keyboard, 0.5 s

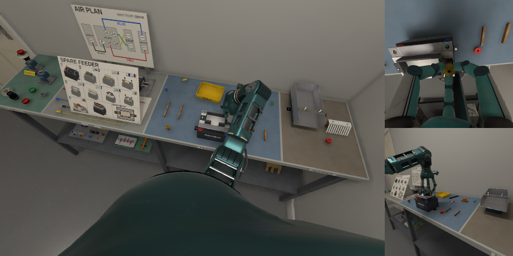R 174 679 461, 0 100 -1, 66 0 -76, 19, tips 0 -18 151, 17 10 152, -14 8 152. Base. Camera 1688, 0 86 52, 100 0 0

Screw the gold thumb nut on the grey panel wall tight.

> e44 x14 thumb 0 -7 3 index 11 6 5 middle -10 5 5
